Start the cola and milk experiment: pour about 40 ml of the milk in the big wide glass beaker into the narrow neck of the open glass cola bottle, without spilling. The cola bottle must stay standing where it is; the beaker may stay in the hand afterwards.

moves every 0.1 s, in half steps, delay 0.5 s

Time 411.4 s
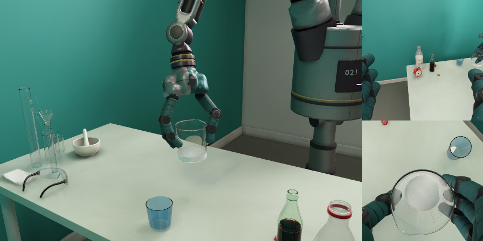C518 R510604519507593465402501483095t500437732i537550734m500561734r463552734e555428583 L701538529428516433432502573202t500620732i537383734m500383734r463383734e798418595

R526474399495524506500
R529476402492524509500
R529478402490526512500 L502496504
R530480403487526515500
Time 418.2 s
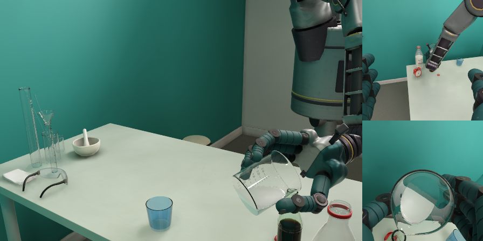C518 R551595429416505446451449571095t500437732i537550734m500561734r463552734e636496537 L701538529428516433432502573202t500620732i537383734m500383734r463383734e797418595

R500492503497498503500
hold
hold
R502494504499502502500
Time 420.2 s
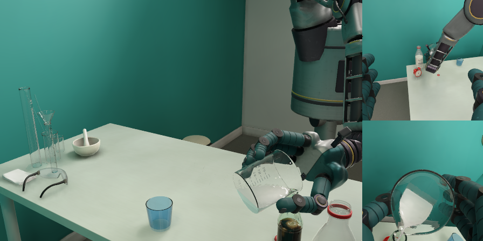C518 R552595429416500446454447572095t500437732i537550734m500561734r463552734e637501537 L701538529428516433432502573202t500620732i537383734m500383734r463383734e798418595

hold
R500494503497500503500
hold
R502494504
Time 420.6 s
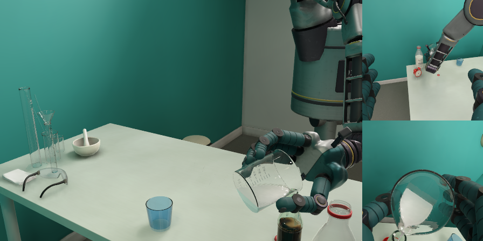C518 R552594429416498446455447572095t500437732i537550734m500561734r463552734e637502537 L701538529428516433432502573202t500620732i537383734m500383734r463383734e798418595

hold
R502494504500498503500
hold
R502494504499500502500
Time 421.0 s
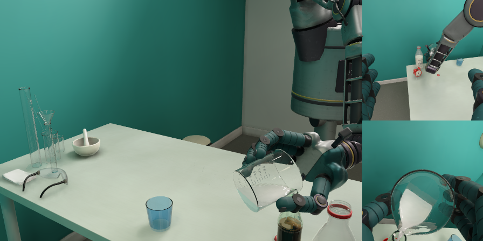C518 R552594429416497446456447572095t500437732i537550734m500561734r463552734e637504538 L701538529428516433432502573202t500620732i537383734m500383734r463383734e797418595

hold
R503494503499500502500
R502494504497500503500
hold
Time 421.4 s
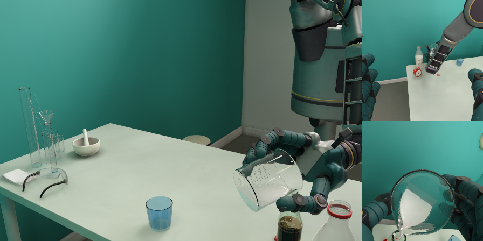C518 R552594429416496445456446572095t500437732i537550734m500561734r463552734e637504538 L701538529428516433432502573202t500620732i537383734m500383734r463383734e798418595

R500494503500500503500
R502492501500500503500
hold
R502492504499500502500
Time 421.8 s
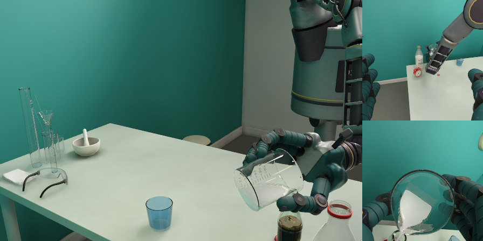C518 R553594429416494446456447573095t500437732i537550734m500561734r463552734e638505538 L701538529428516433432502573202t500620732i537383734m500383734r463383734e797418595

hold
R500492503499500502500
R500494503497500503500
R502494504
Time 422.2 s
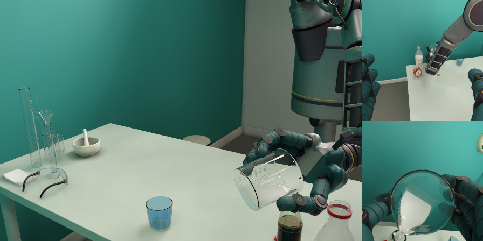C518 R553594430416493446457446573095t500437732i537550734m500561734r463552734e638506538 L701538529428516433432502573202t500620732i537383734m500383734r463383734e797418595

hold
R503492503500500503500
hold
R500494503499500502500
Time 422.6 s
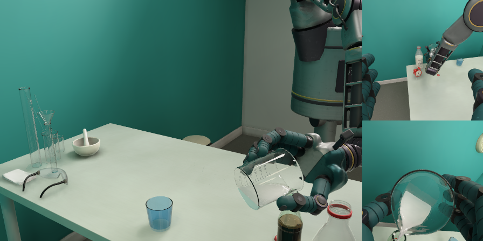C518 R553593429416492446458446573095t500437732i537550734m500561734r463552734e638507538 L701538529428516433432502573202t500620732i537383734m500383734r463383734e798418595

R500494503497500503500
hold
R502494504
R500492503499498502500
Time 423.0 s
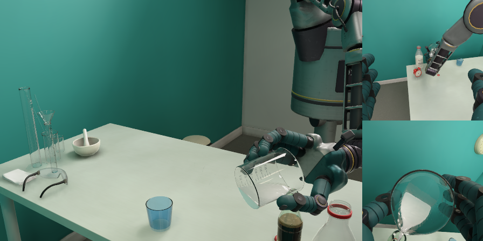C518 R553593430416491446459446573095t500437732i537550734m500561734r463552734e638508539 L701538529428516433432502573202t500620732i537383734m500383734r463383734e798418595

hold
hold
R502494504501500498500
R502496504504500493500
